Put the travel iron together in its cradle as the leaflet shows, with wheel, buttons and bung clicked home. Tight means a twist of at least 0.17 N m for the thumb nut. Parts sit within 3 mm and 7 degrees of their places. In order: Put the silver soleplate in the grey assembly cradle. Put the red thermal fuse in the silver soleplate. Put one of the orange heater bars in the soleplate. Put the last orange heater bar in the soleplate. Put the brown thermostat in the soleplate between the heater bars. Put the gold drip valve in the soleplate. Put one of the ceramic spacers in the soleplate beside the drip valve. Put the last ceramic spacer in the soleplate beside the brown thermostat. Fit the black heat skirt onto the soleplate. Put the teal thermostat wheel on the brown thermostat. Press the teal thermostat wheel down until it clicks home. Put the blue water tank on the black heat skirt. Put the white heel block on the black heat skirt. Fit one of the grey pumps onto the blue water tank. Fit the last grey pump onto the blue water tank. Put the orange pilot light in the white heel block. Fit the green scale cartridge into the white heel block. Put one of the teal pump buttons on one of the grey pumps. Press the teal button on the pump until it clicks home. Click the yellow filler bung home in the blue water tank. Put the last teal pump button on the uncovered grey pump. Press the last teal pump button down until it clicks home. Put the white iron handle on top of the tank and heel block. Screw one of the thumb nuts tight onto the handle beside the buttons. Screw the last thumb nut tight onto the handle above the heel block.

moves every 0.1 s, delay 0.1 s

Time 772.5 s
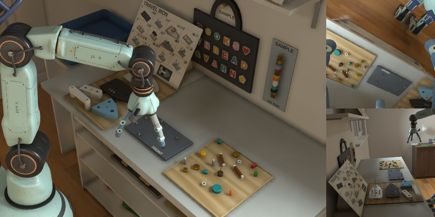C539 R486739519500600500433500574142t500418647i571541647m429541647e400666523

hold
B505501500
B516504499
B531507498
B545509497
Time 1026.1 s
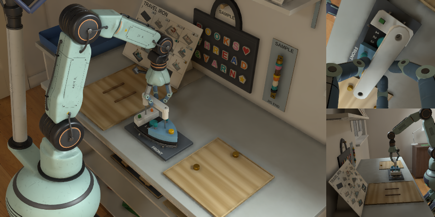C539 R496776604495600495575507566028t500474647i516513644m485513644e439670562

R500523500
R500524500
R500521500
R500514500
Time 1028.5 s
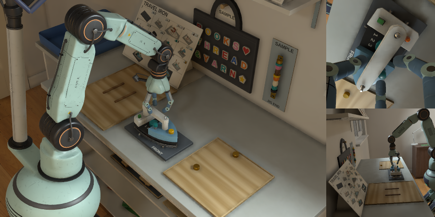C539 R496783604495600495575507566047t500468647i527516646m473516646e442672564

R501490500t500506499i496498500m504498500
R502480498500499500500
R507476490500495500500t500506499i496498500m504498500
R515480480501490500500t500501500i499499500m501499500
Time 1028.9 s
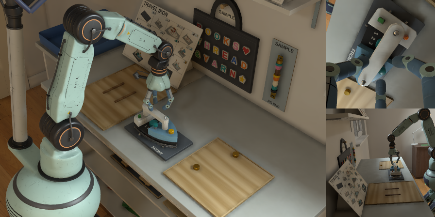C539 R497776602496600495572507569038t500473646i524514646m477514646e439670562

R526495466502483500500t500504499i494497498m505497498
R534511455502478500500t500501500i498499500m502499500
R538520449502476500500t500505499i494496498m506496498
R539522447502475499500t500501500i499499500m500499500
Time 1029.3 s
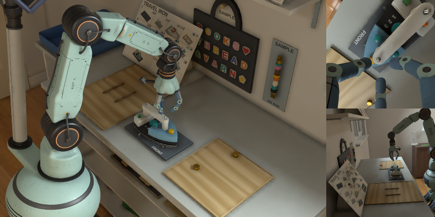C539 R509777587496600497553504585032t500476646i520512646m479512646e443671559

R539523447501475498500t500504499i495497498m505497498
R538523448501475498500t500498501i503502502m497502502
R537526450501476498500
R533530456501479498500
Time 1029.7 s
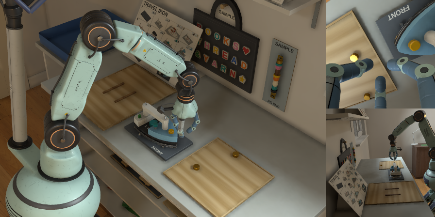C539 R527789562499600500514500599030t500477646i520511646m480512646e457676556

R523536468500485498500
R513540481499490498500
R506532492
R502521498
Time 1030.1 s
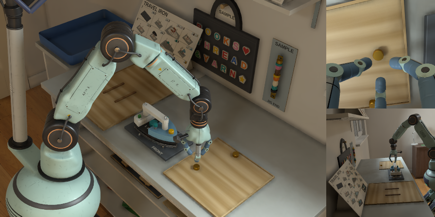C539 R534804552500600500498500600033t500476647i521512647m478512647e469683554

R500510500500500500500
hold
hold
R500506501
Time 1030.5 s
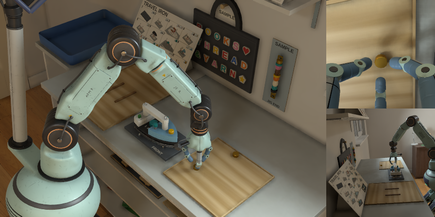C539 R534806552500600500498500600033t500476647i521512647m478512647e471684554

R500512501
R499514500
R499513500
R499508500
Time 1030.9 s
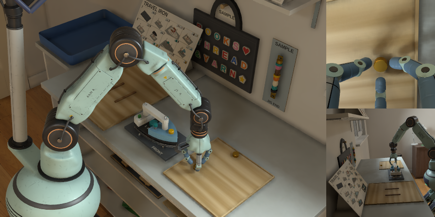C539 R534812552500600500498500600033t500476647i521512647m478513647e474687554

R500503500
hold
hold
Rt500505500i495497500m505497500
hold
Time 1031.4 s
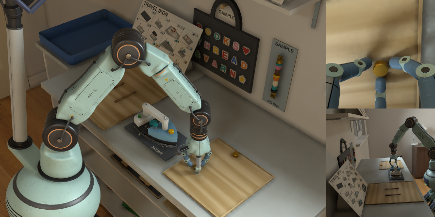C539 R534812552500600500498500600033t500476647i521512647m478512647e474687554

Rt500505500i495497500m505497500
Rt500505500i495497499m505497499
Rt500503499i495497498m504497498
Rt500506497i492495495m508495495
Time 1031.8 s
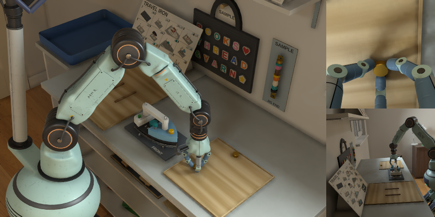C539 R534812552500600500498500600022t500481647i517509647m483510647e474687554

Ri491495495m509495495
Rm508496496
Ri493496497
hold
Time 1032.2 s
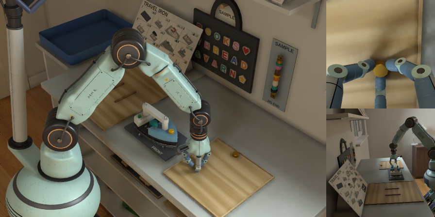C539 R534812552500600500498500600020t500482646i516509646m484509646e474687554

hold
R497493504500497499500
R493485509500493499500
R486475518500484500500
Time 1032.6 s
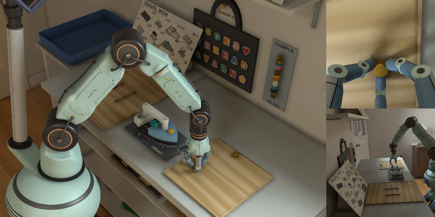C539 R533810553501600500495500600020t500482646i516509646m484509646e471685555

R479468527500475500500
R474465534500469500500
R471464538500466500500
R470464539500465499500
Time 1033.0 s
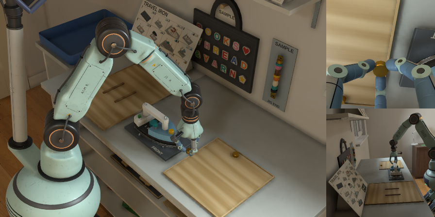C539 R524797566502600500457501590020t500482646i516509646m484509646e455676558

R470465538500465499500
R471465537499465500500
R473467537499466500500
R477478532500472500500
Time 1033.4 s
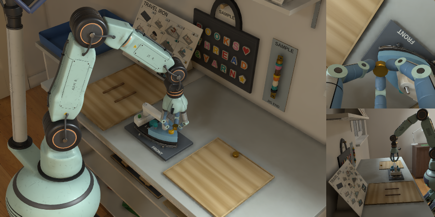C539 R511781582504600500418503557020t500482646i516509646m484509646e439670558

R482489524500479501500
R490500513500488501500
R496507506500495501500
hold
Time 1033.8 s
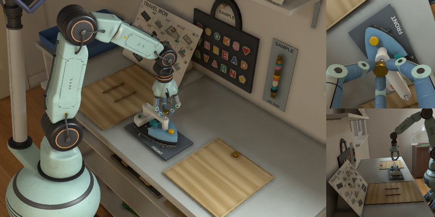C539 R504778591504600500406503533020t500482646i516509646m484509646e437669558

R500503500501500500500
Rt500506497m506495497
hold
hold
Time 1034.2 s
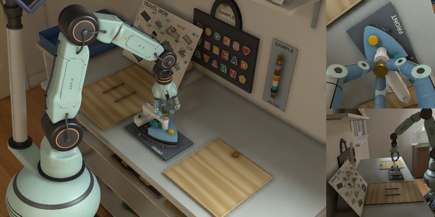C539 R504779591503600501405503532020t500482646i516509646m484509646e437669558

R500502501
R500504501499499501500
R500504500
R500503500
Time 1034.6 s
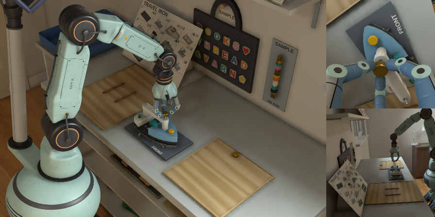C539 R504780591503600500405502531020t500482646i516509646m484509646e438670559

R500504500
R500504500
R500504500
R500503500
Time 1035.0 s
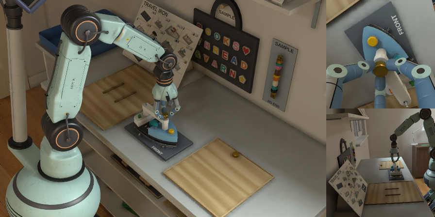C539 R504782591502600500405502531020t500482646i516509646m484509646e439670559

Rm507497497
hold
hold
R501500501500506501500t500508497i490494495m510494496
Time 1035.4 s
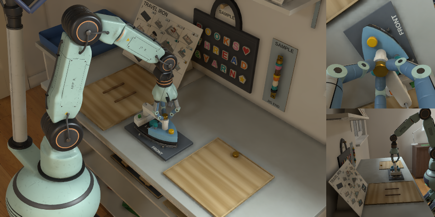C539 R504782591502600500405502531020t500482646i516509646m484509646e439670559

R501500501500515502500m510494495
R501500500501530501500i489494494
R500500500501545500500t500508496i488494494
R500500500500551500500
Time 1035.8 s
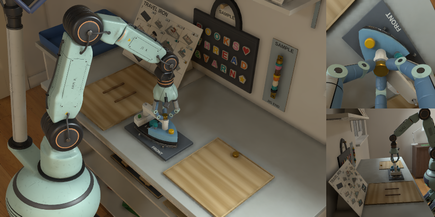C539 R504783592501600500420500561020t500482646i517508646m485510646e440670560

R500500500500553500500
R500500500500552500500
R500500500500553500500i487496494m508493495
R500500500500553500500
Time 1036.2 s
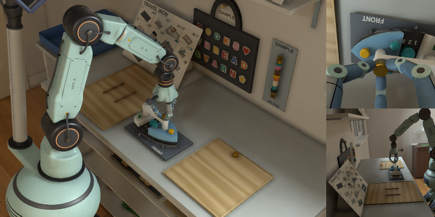C539 R504783591501600500487500599020t500482646i516508646m485509646e440670560

R500500500500553500500
R500500501500553500500
R500500501501553500500
R500500500501553500500
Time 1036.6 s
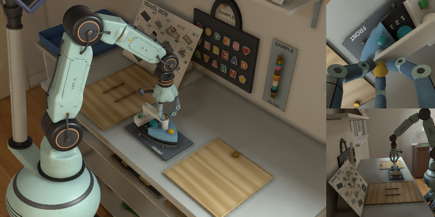C539 R504783592501600500562500579020t500482646i515508646m484508646e440670560

R500500500500553500500t500509496i490495495m510494495
R500500500500552500500
R500500500500553500500
R500500500501553500500
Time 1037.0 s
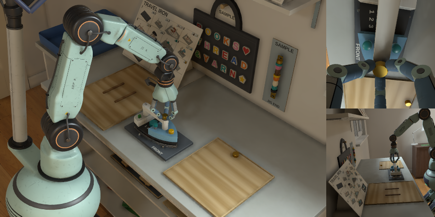C539 R504783591501600500599499512020t500482646i515509646m484509646e440670560

R500500500501553500500
R500499500500553500500
R500500501500553500500
R500500501500553500500
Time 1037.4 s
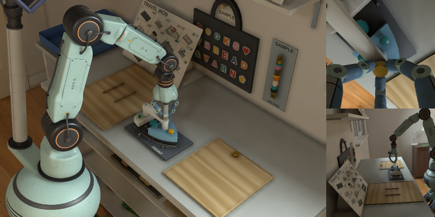C539 R504783591500600500578500437020t500482646i515509646m484509646e440670560

R500499500500553500500
R500500500500553500500
R500500500500554500500
R500500500500553500500
